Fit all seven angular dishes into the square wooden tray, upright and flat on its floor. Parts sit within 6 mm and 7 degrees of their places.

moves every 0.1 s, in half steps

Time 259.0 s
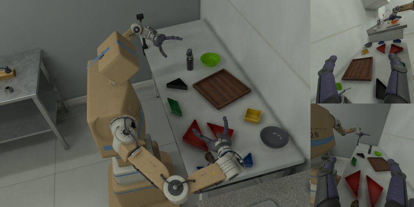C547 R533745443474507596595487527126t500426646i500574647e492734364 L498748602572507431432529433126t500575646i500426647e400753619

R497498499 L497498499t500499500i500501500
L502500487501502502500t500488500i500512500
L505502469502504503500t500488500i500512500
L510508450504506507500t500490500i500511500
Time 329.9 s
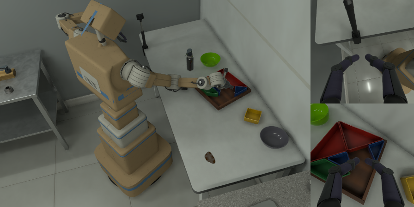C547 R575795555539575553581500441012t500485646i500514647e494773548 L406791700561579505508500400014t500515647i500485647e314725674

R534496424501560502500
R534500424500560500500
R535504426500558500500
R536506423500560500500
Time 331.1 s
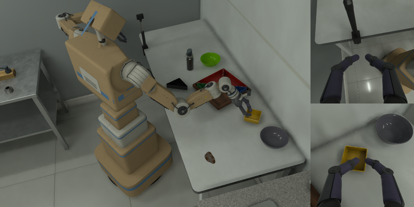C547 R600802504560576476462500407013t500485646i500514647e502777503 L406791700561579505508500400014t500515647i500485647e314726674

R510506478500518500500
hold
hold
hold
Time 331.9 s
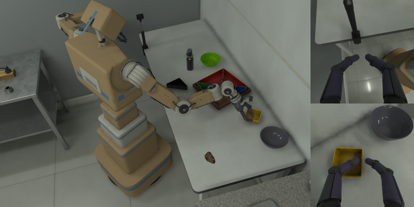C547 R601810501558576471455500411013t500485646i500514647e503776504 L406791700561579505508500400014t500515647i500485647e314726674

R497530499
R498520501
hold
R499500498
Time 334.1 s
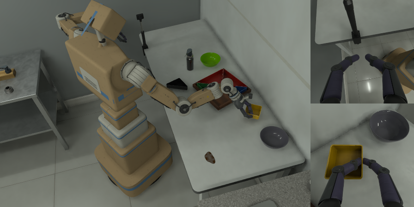C547 R600803503558576472456500410000t500493645i500506646e504775503 L406791700561579505508500400014t500515647i500485647e314726674

R470434555502494499500
R461452572502492499500
R455472580503490501500
R452486587503488501500
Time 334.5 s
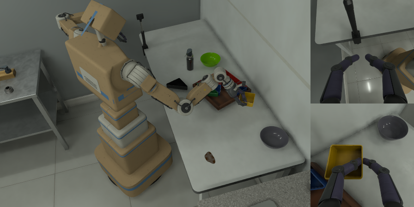C547 R594793516560576475460501408000t500493645i500506646e505774501 L406791700561579505508500400014t500515647i500485647e314726674

R453498586503488501500
R453506589503490501500
R453512589504490500500
R456516579504490500500
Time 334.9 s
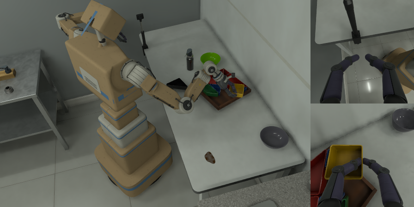C547 R584793535562576481468502405000t500493645i500506646e506773502 L406791700561579505508500400014t500515647i500485647e314726674

R459520571503490501500
R468520556503492501500
R476520542503494501500
R489512521503496501500
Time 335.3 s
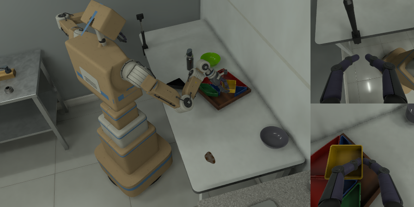C547 R576798550563576486474504404000t500493645i500506646e506774505 L406791700561579505508500400014t500515647i500485647e314726674

R496502505
hold
hold
hold
hold
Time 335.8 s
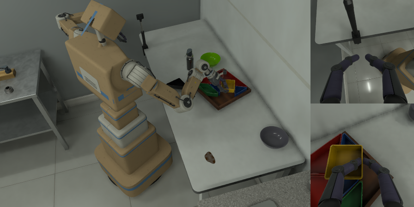C547 R575799551563576487475505403000t500493645i500506646e505775506 L406791700561579505508500400014t500515647i500485647e314726674

R500506500497504502500
R502514499492506502500
R502520499494504501500
R501526497
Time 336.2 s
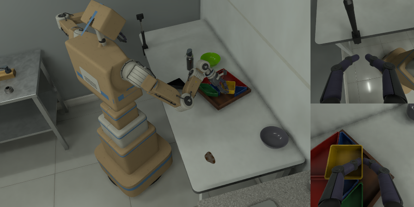C547 R576802551562576483472501404000t500493645i500506646e506774508 L406791700561579505508500400014t500515647i500485647e314726674

R499530498
R498532497
R499526498
R499520498
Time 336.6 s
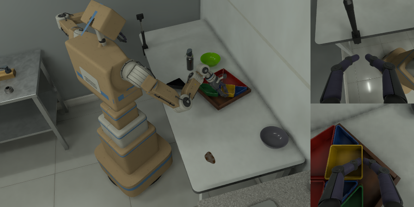C547 R576809551562577482472500404000t500493645i500506646e504777508 L406791700561579505508500400014t500515647i500485647e314726674

hold
R499502498
R499498498
hold
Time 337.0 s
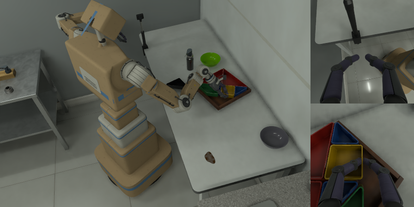C547 R576811552562577482472500404000t500493645i500506646e503777508 L406791700561579505508500400014t500515647i500485647e314726674

Rt500518490i500472483
Rt500506497i500489495
Rt500499500i500501500
Rt500497500i500503500
Rt500496500i500505500
Rt500494500i500507500
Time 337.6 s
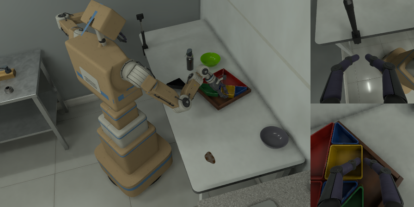C547 R575811552562577482472500404005t500488645i500510646e503777508 L406791700561579505508500400014t500515647i500485647e314726674

hold
Rt500498500
Rt500500501
hold
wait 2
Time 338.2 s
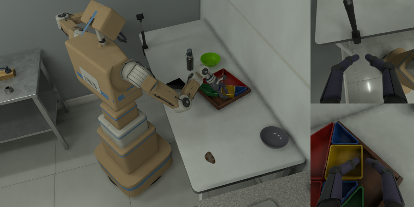C547 R575811551562577482472500404013t500485646i500515646e503777508 L406791700561579505508500400014t500515647i500485647e314726674

R500478500
R501456506499496498500
R504440523497488495500
R509434543495478491500
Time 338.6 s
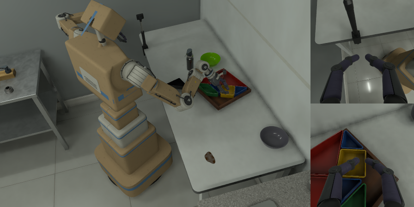C547 R576802556565574485479499402013t500485646i500515646e506774509 L406791700561579505508500400014t500515647i500485647e314726674

R511434566494470485500
R511436582491462482500
R509440593491458482500
R502446597493456481500
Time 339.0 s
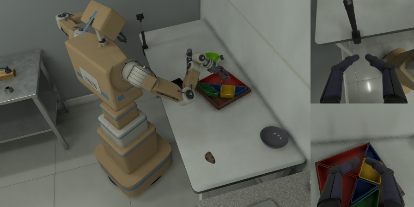C547 R579788575576565501507493400013t500485646i500515646e509770515 L406791700561579505508500400014t500515647i500485647e314726674

R493448597492456479500
R487450599491454477500e503492528
R481454597493456476500
R474454601494454478500
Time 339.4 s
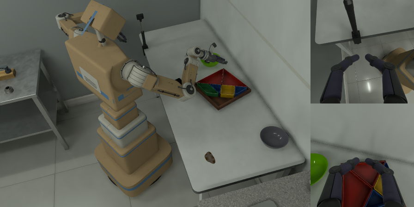C547 R576778598582552523537483409013t500485646i500515646e510768522 L406791700561579505508500400014t500515647i500485647e314726674

R469458597492454479500
R464460596492454479500
R455462597493454476500
R449466591491454477500e497492527
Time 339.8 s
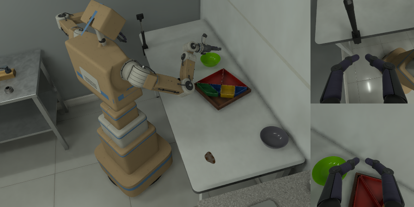C547 R568769620578541547560468427013t500485646i500515646e509767529 L406791700561579505508500400014t500515647i500485647e314726674

R441468589491454477500
R436472584491454477500
R428476582491452477500
R423480578491452477500e494494525
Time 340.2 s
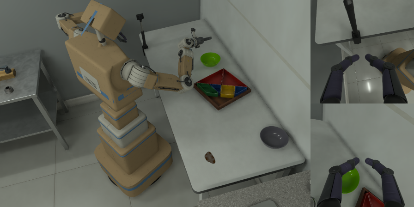C547 R555764638567534566573454450013t500485646i500515646e508766535 L406791700561579505508500400014t500515647i500485647e314726674

R417484572490450476500e498488524
R413490568488450477500e498488524
R407496560488450477500e497488523
R403502553486448476500e499486522
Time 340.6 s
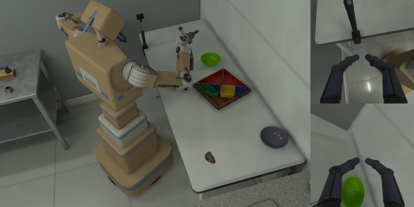C547 R533762655542530585574434487013t500485646i500515646e508763540 L406791700561579505508500400014t500515647i500485647e314725674

R398510544485446474500e499484522
R395520535483446475500e499482522
R395526523480444475500
R396536513480442475500
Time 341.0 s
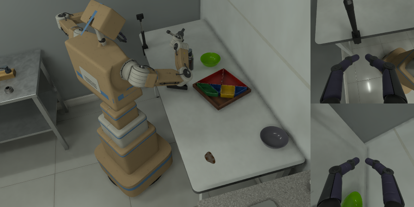C547 R513766663517536592560423519013t500485646i500515646e508759544 L406791700561579505508500400014t500515647i500485647e314725674

R401544498477442474500
R403552486473440474500
R413562468469440474500
R423566453467442476500
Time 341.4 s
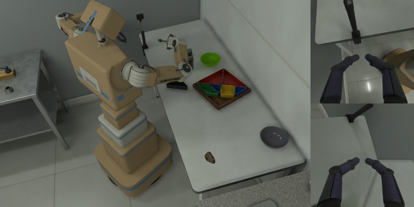C547 R489780659484555582523422558013t500485646i500515646e508754548 L406791700561579505508500400014t500515647i500485647e314725674

R442568437465444477500
R458568425463446478500
R477564414460452480500
R491556403455454480500e504446523
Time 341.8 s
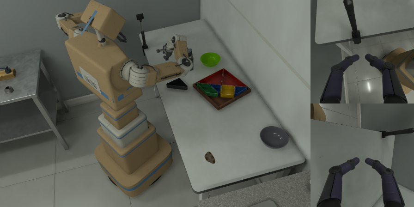C547 R481793645470575559490436576013t500485646i500515646e509748552 L406791700561579505508500400014t500515647i500485647e314725674

R508536395453458484500e509424523
R523516393454466485500e510410520
R534510389452472486500e504406514
R541508392455478487500e498418515
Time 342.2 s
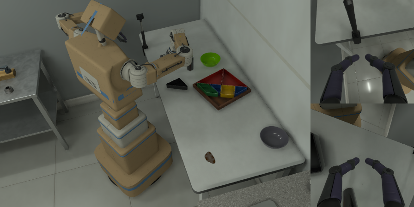C547 R486800619470594518460471587013t500485646i500515646e512730554 L406791700561579505508500400014t500515647i500485647e313726674

R546508401457484491500e489430516
R544510409460490491500e483442519
R536510427468494493500e484460521
R526508445476496495500e482472517
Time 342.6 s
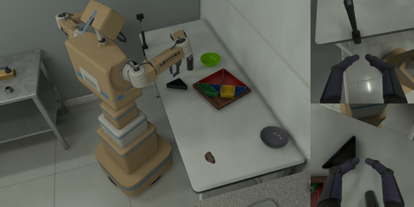C547 R495803601475596491452496588013t500485646i500515646e511718556 L406791700561579505508500400014t500515647i500485647e314725674

R515504466486498497500e488484512
R503500486495500499500
hold
hold
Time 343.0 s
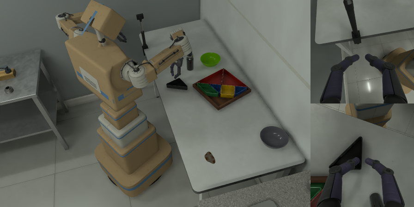C547 R496803598476596487452500588013t500485646i500515646e510716557 L406791700561579505508500400014t500515647i500485647e313726674

R500498496
hold
R500506496
R500520496e495504508
R501532497e495510512
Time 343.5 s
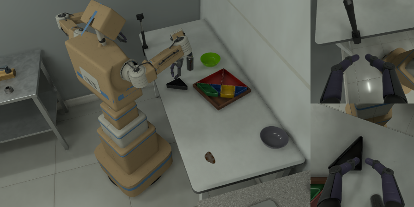C547 R496805598476596487452500588013t500485646i500515646e509717557 L406791700561579505508500400014t500515647i500485647e314725674

R499536498e495522512
R498534497e494522506
R501524497e495516508
R501514497
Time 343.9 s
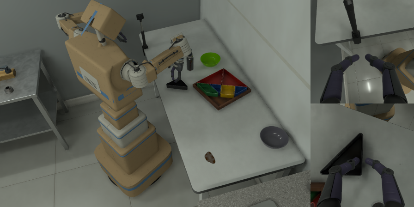C547 R496813598475596486452500588013t500485646i500515646e509721558 L406791700561579505508500400014t500515647i500485647e314725674

hold
R498498497
hold
hold
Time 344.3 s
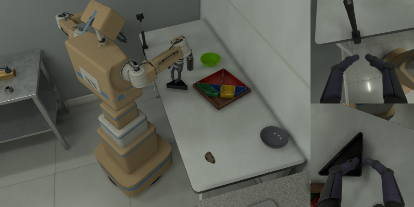C547 R496814598476596487452500588013t500485646i500515646e509721558 L406791700561579505508500400014t500515647i500485647e314725674

hold
hold
R500498496
hold
R500498496
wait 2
Rt500505500i500495500
hold
Rt500506500i500495500
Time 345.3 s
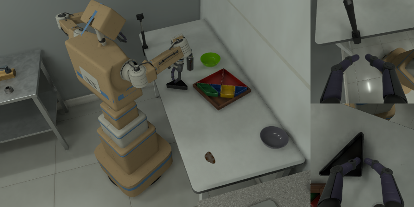C547 R496814598476596487452500588007t500489646i500512647e509721558 L406791700561579505508500400014t500515647i500485647e314725674

Rt500505500i500495500
Rt500505500i500495500
Rt500501500i500498500
Rt500510495i500486493
